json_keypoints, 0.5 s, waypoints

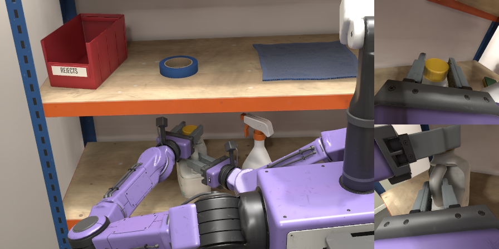R 614 244 974, 79 61 -5, 61 -80 -1, 25. L 666 247 1049, 84 -54 0, -54 -84 0, 46. Camera -707 340 1807, 88 -5 -47, -9 -99 -6
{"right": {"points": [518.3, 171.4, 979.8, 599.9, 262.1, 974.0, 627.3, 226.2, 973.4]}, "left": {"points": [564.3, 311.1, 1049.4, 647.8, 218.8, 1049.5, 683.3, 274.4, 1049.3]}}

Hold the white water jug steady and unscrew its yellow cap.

{"right": {"points": [519.9, 173.6, 980.5, 602.1, 262.9, 973.9, 626.3, 232.0, 973.7]}, "left": {"points": [544.7, 261.7, 1048.6, 660.0, 208.1, 1049.2, 668.3, 291.6, 1049.2]}}
